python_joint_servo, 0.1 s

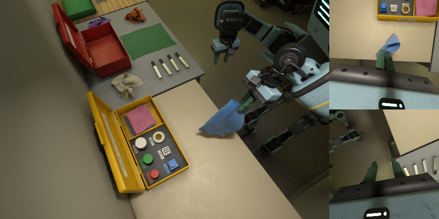R joints 153 64 -85 115 115 -111 -19, 418 -317 1002, -1 1 -100, 97 -26 -1, 40. L joints 156 2 -82 69 93 -100 56, 563 -34 1098, 42 2 -91, -18 -98 -10, 2. Torso joints 270. Base. Camera 928 125 1651, -19 -45 -87, -88 46 -5
right.servo_j([2.673, 1.117, -1.491, 2.003, 2.014, -1.930, -0.329])
right.gripper.move(0.040)
left.servo_j([2.730, 0.030, -1.439, 1.211, 1.615, -1.752, 0.984])
left.gripper.move(0.002)
torso.move(0.270)
base.move(0.000, 0.000, 0.000)

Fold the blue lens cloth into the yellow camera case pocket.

right.servo_j([2.674, 1.117, -1.490, 2.003, 2.015, -1.931, -0.329])
left.servo_j([2.736, 0.029, -1.437, 1.194, 1.628, -1.750, 1.125])
left.gripper.move(0.000)
